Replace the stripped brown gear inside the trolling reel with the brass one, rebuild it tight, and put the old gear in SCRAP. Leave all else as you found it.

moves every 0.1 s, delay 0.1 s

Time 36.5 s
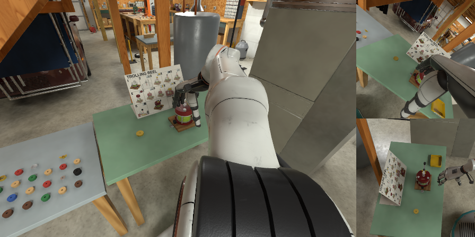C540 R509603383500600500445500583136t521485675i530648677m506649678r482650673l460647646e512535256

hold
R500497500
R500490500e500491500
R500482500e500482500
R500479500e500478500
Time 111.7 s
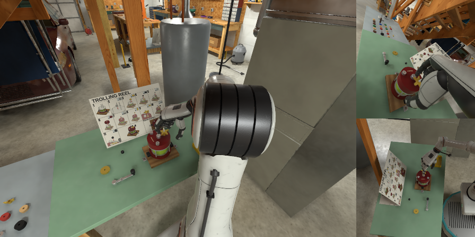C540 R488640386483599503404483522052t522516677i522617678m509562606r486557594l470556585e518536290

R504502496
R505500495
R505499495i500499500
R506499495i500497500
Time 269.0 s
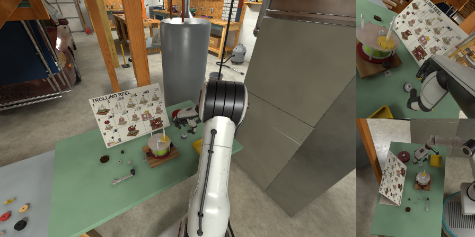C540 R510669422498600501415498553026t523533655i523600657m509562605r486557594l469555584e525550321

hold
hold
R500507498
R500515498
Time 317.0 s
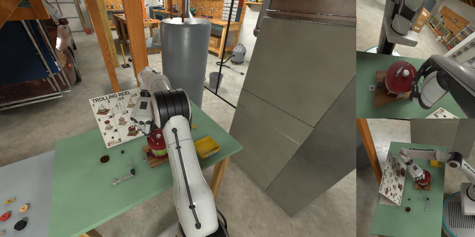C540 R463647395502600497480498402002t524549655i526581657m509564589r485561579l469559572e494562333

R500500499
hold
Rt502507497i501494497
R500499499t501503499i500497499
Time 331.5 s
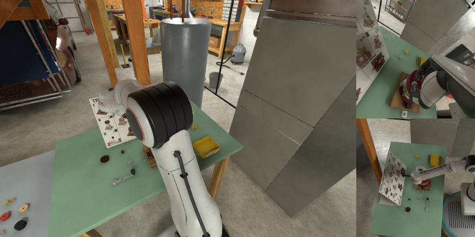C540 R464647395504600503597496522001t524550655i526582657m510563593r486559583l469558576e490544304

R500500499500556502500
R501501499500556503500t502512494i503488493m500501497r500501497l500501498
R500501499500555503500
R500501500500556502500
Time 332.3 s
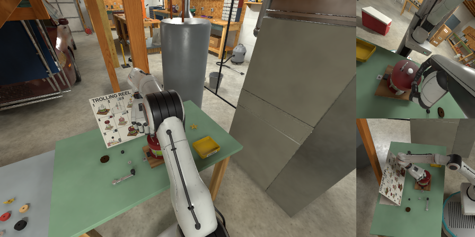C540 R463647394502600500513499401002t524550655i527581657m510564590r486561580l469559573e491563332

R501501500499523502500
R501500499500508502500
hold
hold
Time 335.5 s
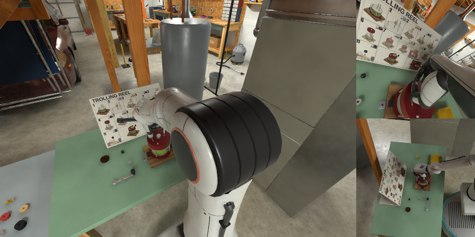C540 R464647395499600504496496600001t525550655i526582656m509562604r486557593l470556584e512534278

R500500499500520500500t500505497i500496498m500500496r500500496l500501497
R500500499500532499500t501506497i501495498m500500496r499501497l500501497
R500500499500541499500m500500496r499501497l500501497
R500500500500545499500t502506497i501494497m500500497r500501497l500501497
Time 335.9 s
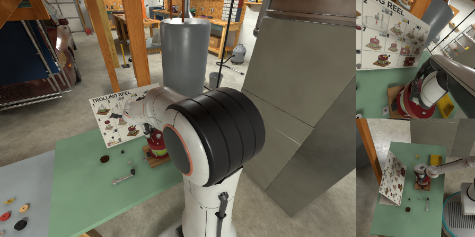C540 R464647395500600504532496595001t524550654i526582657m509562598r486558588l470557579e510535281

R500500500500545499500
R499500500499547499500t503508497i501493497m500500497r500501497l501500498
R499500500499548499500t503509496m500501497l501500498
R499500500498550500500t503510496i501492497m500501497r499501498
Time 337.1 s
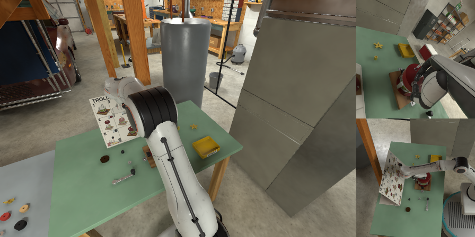C540 R464647395502600501594498466001t522551655i525582657m509564590r486561580l469559573e485553318

R501501499500511501500
R501501499500520501500
R501501500500514501500
R502501500500505500500t505509496i502491496
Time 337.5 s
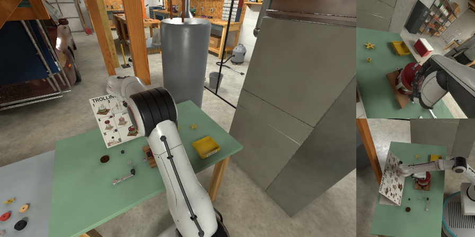C540 R464647394501600501587499450001t521551655i526582657m509564589r486561580l469559573e485555320

R502502500t502503499i500497499
Rt501499500i500501500
Ri500502500
Rt500498500i499503500
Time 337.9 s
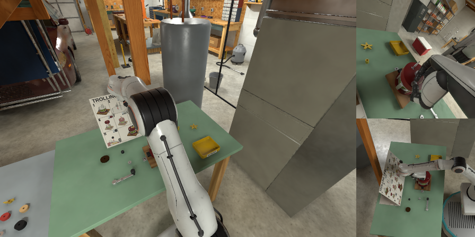C540 R464647394502600501586499448002t522550655i526582657m509564589r486561580l469559573e485556321

Rt500497500i500504501
Rt500496500i499506501m500499502r500499502l500499502
Rt501497500i499506500m500499508r500498506l500500504
Rt502499500m500497511r500498505l501498507
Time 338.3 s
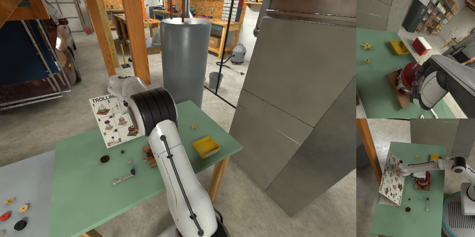C540 R464647394502600501586499448007t522546655i525586657m509563591r486560581l468559574e485556321

Ri499504500m499499510r500496506l500499505
Rm499500503r500497505l501497505
R501499499500499501500t501499500i499503501m500500503r500498504l501498504
R501497499500494501500m500500503r500500503l501499504
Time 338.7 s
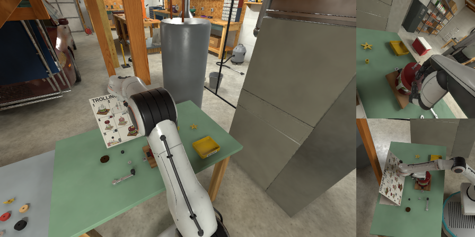C540 R464647394502600500586499449008t524546655i525589656m509562601r486556589l469556581e485556321

R501493499500487501500r500500502
R500487499500477500500m500501503r500501502
R500482499500469500500i500498500r500501502
R500480499501464500500
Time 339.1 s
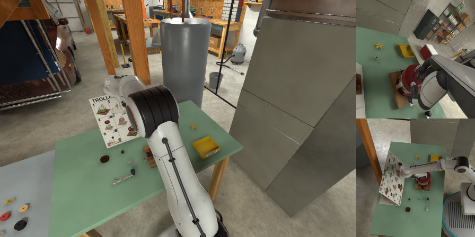C540 R464643394501600500596499473010t524545655i524591657m509562605r486556592l469556584e486552317

R501478500501461500500
R501478499500461500500
R500481498501462500500
R495488494501462500500
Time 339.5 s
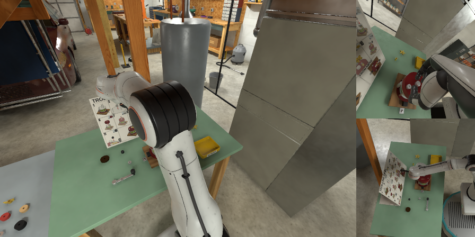C540 R464635395500600500595500531010t524545655i525590657m509562605r486557593l469556585e493542302

R489497489501464500500
R482514484502473500500
R476529479502481500500
R473536477501485499500
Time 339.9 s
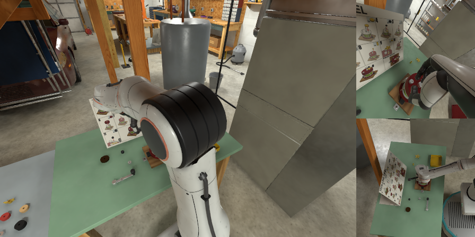C540 R457637389501600501570498571010t524545655i525590657m509562606r486557593l469556585e501537289

R472537476501486500500
R473537476501486501500
R474536477501487501500
R475535477501487500500
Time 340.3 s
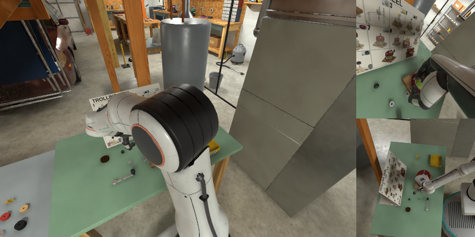C540 R445654379502600503553496585010t524545655i525590657m509562606r486557593l469556585e498537287

R477532479501488501500
R483523484500490501500
R488516489500493501500
R494507495
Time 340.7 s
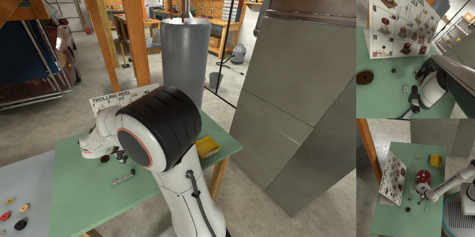C540 R435666371502600504537495593010t524545655i525590657m509562606r486557593l469556585e493538288

hold
R501499500
hold
R501501500
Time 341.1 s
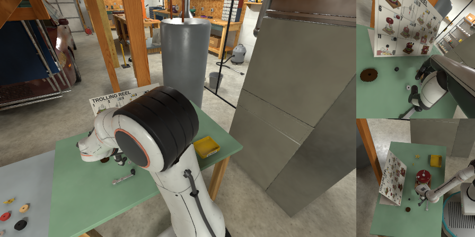C540 R434667370501600505536495593010t524545655i525590657m509562606r486557593l469556585e492539288

R502508500
R502516499
R501521499
R501523499
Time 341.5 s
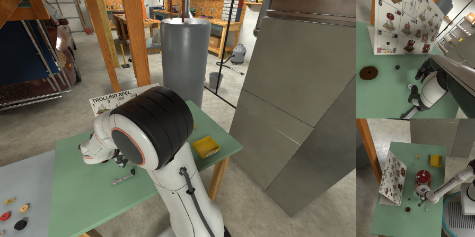C540 R434672370501600504536496593010t524545655i525590657m509562606r486557593l469556585e490539290

R501517499
R501510500t500502500i500497500
R501504500t500504500i501494500
Rt500504500
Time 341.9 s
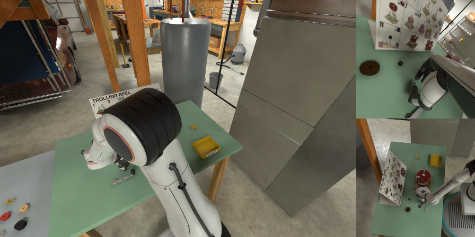C540 R435679370501600504536496593008t524546655i525588657m509562606r486557593l469556585e486542293

Rt500504500i501494500
Ri500494500
Rt500503500i500494500
Rt500500498i500498498
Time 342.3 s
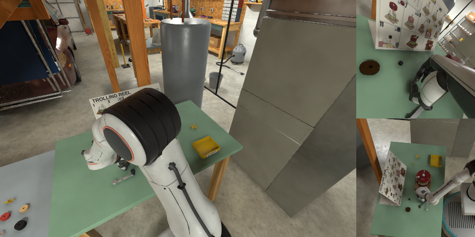C540 R435679370501600504536496593001t524549655i525582658m509562606r486557593l469556585e486542293

Rt501503497i501496497m500500497r500501498l501500498
Ri501497497m500500495r500501496l501501496
Rt501505498i501495498r500500496
Rt500506498m500500495r500500496l500500496
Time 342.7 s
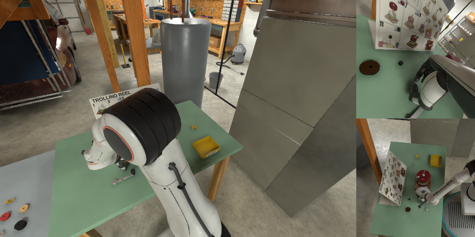C540 R435679370501600504536496593001t525549654i526581657m509562602r486558590l470556582e486542293

Rt500505499m500500496r500500496l500501497
Rt500504499i500496499m500500496r500501496l500501497
R501498500t500503499m500500496l500501497
R501497500i500497499r499502498
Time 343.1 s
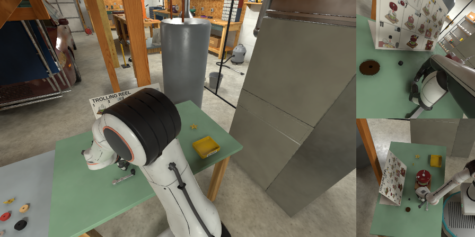C540 R435679370501600504536496593001t524549655i526580657m509562596r486558586l469557578e486542293

R501496500m500500499r499501500l501500500
R501489500m500500501
R503481500500499500500m500500502
R514471501500496500500
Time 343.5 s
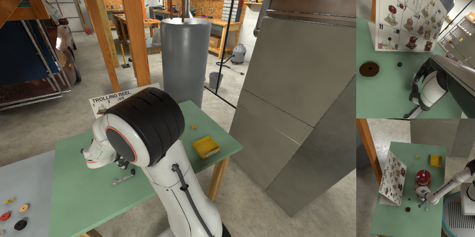C540 R435676370501600504536495593001t524549655i526580657m509562595r486559585l470558577e487541292

R525464503499493500500
R532461505499491500500
R534461505500488500500
R530466504500483500500t501504498i501497498
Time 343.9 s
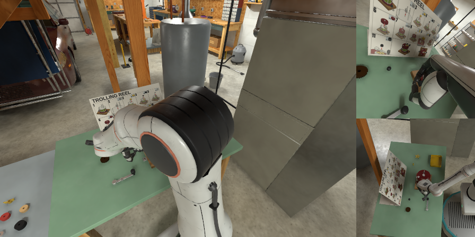C540 R445660372500600504525496597001t524549655i526580657m509562596r486559585l470558577e502536283

R526471504500478500500i501496498m500500499r500500499
R522477504500478500500t501505498m500501498r500501498l500500499
R517481503500479500500m500501497r500501497l500501498
R512485502500481499500m500501497l500501498
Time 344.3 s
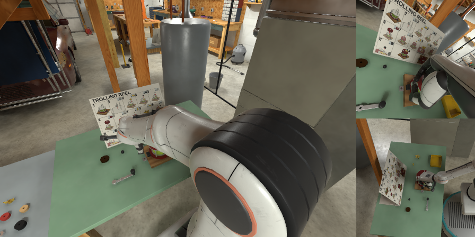C540 R456648374499600504493496600001t525549655i526581657m509563595r486559584l469558576e518534269

R510489501500484499500r500501498
R508491502500486500500
R507492502500488501500
R506492501500489500500
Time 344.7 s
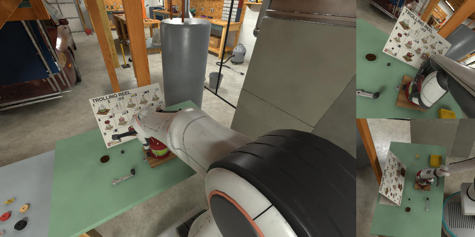C540 R460644375498600504469496595002t525549655i526581657m509563592r486560582l469559575e521535262

R506493501500489500500
R506494501500488500500
R506494501500488500500
R505493501500488500500
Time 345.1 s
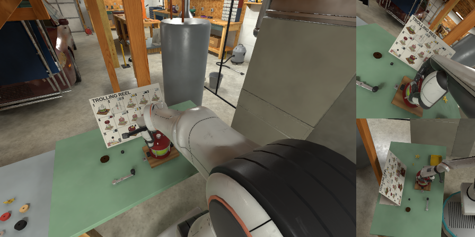C540 R462641375498600504453496588002t525549655i526581657m509563592r486560582l469559575e521535259

R506493501499487501500
R506493501499484501500
R507492502500482500500
R508491502500479500500
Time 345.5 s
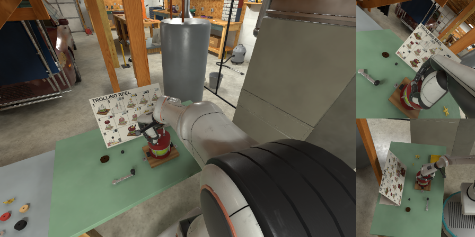C540 R465638376497600503435496576002t525549655i526581657m509563592r486560582l469559575e519535260

R509488502499475500500
R511487502499471500500
R513486502499467500500
R514489502498465500500
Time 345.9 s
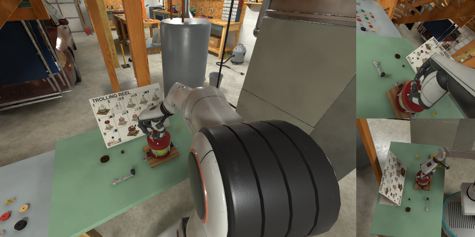C540 R469632377497600503410496544002t525549655i526581657m509563592r486560582l469559575e516534266

R514496502498465500500
R511508502498472500500
R506523501498486499500
R502530499498496499500
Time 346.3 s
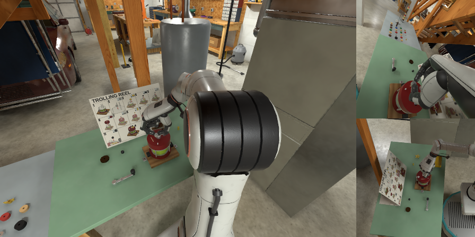C540 R474633378495600502400495501002t525549655i526581657m509563592r486560582l469559575e515535282

R501526498498499499500
R501517499
hold
hold
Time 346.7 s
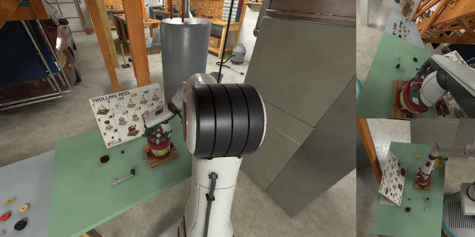C540 R474643377497600499400497499002t525549655i526581657m509563592r486560582l469559575e514536289

Rt500503499m500499501r500499501l501499501
Rm500499502r500499502l501499502
R500501499m500499503r500499503
R500504500i500497498l501500502
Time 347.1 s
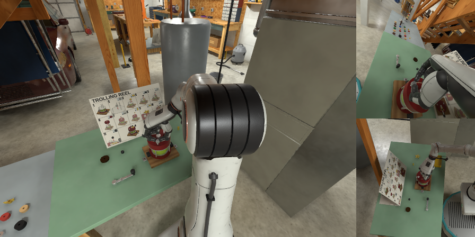C540 R474643377497600499400497499001t524549655i526580657m510562594r486559584l469558576e514536289

R500505500501500501500
R500505500
R500505499
R500505500
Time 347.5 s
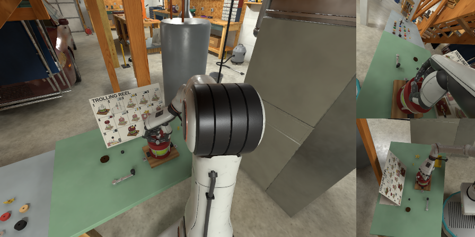C540 R474645377496600500400496499001t524549655i526581657m510562595r486559585l470558577e514536290

R500503500m500500501l500499500
hold
hold
R501501500500514500500t501506498i501494498l501500500
R502501500500529500500t501508497i502492497m500501498r500501498l501501498
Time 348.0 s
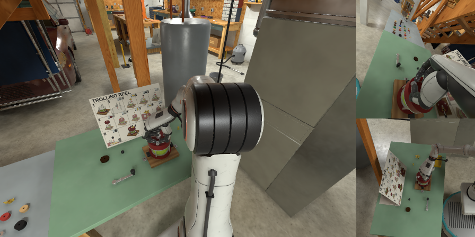C540 R474646378496600500400496499001t524549655i526581657m510562596r486559585l469557577e514536291

R502500498500537500500t501510496i502491496m500501496r500501496l501501497
R502501498501540500500m500500496l500501497
R502501498501537500500m500501496r499501497l500501498
R502501498501533499500r499501497l500501498
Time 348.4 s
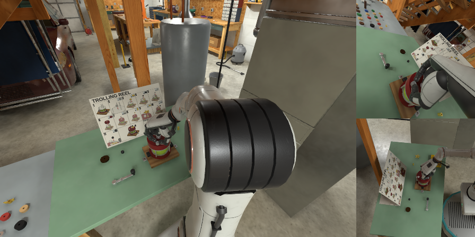C540 R474646378496600501413496549001t523549655i526580657m510563592r486560582l470558575e515534274

R501501498501528499500
R501501498501522499500
R501501498501518499500
R501501498501517499500
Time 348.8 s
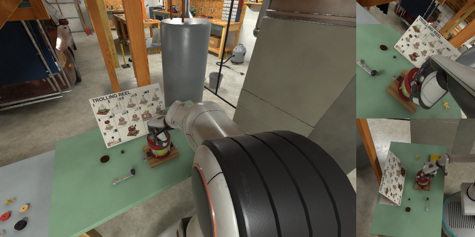C540 R475646378497600503441496581002t523549655i526580657m510564590r485560580l469559573e517534262

R501501498501515500500
R501501498501513500500
R500501499500512499500
R500501499500512499500
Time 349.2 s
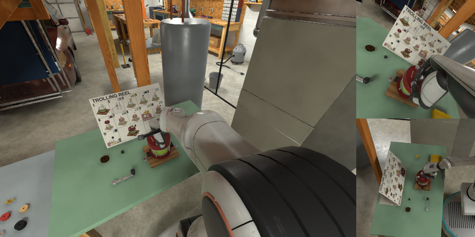C540 R475646378498600505461495592002t524549655i526580657m510564590r485560580l469559573e519535258

R501501498500512500500
R501501498500512500500
R500501498500513499500
R500501498500515499500
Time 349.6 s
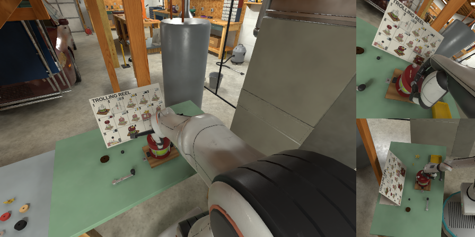C540 R475645377498600505478495598001t523549655i526581657m510564590r485560580l469559573e521535257

R500501498500519500500
R501501498500523500500
R500501499500528499500
R500501498499536499500
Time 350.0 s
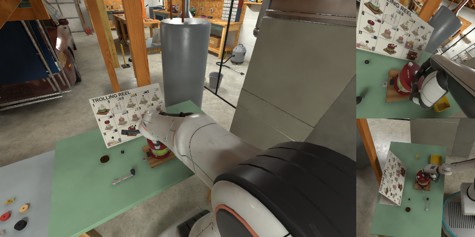C540 R475646377499600505506495600001t523550655i526581657m510564590r485560580l469559572e522535259

R500501498499542499500
R499501499500545499500t503510495m500500499r500501499
R499501499500548499500
R499501499499550499500
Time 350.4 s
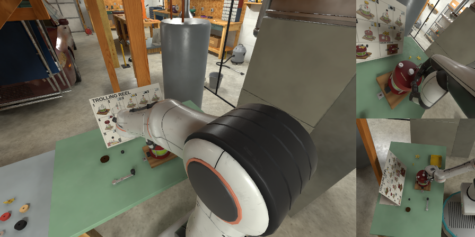C540 R475646376502600505563495578001t524549655i526581657m510564590r486560579l469559572e515534273

R499500500498554500500
R498500500498555500500
R498501500499555500500
R499501501499554500500
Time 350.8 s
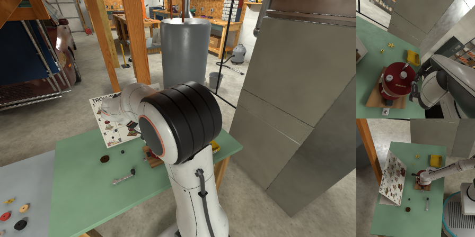C540 R475646375504600502600496509001t524549655i526580657m510564589r486561579l469559572e498538293

R499501501499554500500
R499500501499547500500
R500500501499537501500
R501500501499522501500
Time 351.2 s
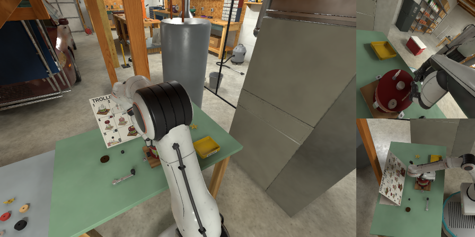C540 R474646375505600498577495436001t524549655i526580657m510564589r486561579l469559572e492546310

hold
R501500500500501501500
hold
Rt503508497i501493497
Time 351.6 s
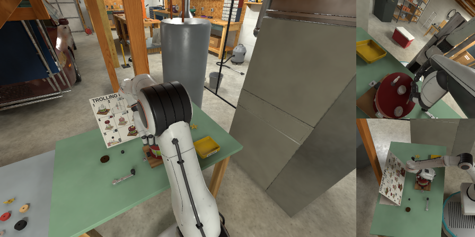C540 R474646375504600497563495422001t524549655i526580657m510564589r486561579l469559572e493548314

Rt501503499i500497499
R501499500500498500500t500499500i500501500
R502499500500487500500
R503498500500472500500t500497500i500502500
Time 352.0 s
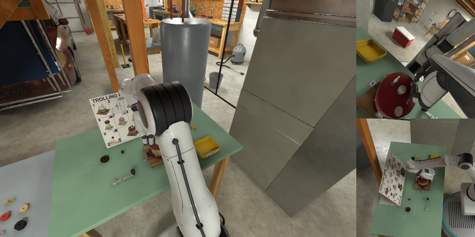C540 R474646375503600497564495423002t524549655i526581657m510564589r486561579l469559572e493548314

R502497499500458500500t500497500i500503500
R502497499501448500500t500496500i499506500m500499505r500498503l500499502
R502497499501445500500t500499499i499504499m500499508r500498505l500499505
R502497499501444500500m499499508r500496507l502496506
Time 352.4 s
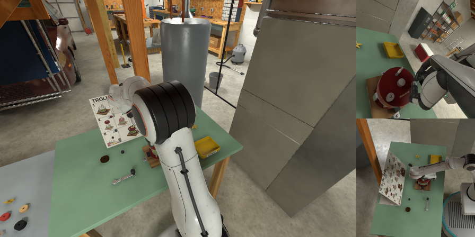C540 R475646376504600499596496471007t524546655i526585657m510563590r486560580l469559573e494542302

R502498500501445500500m499500509r500498509l501498507
R502499500501445500500t500501500m500500503l500500505
R502499499501447500500m500500503r500501505l500501504
R502498499501450500500m500500503r500500503
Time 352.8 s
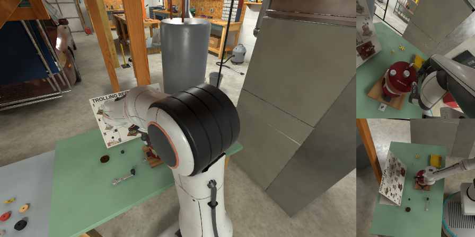C540 R475645376504600501585496553008t524546654i525587657m509562601r486557590l469556581e507535283

R502498500502454501500l501500502
R501500500502458501500m500500503l501499501
R500501500501462501500r500500501l501499501
R500501500500469501500m500500502
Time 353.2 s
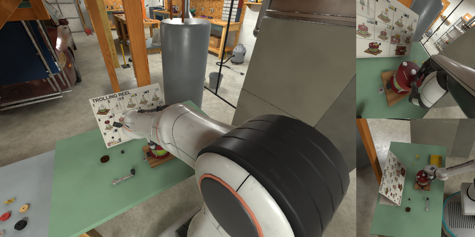C540 R474645377502600504529496596007t524546655i525587657m509562604r486557593l470556584e520534265

R501499501501478502500t500504500i500496500
R502499501501489502500t500505500i500495500
Ri500495500
R501500500t500503500i500495500
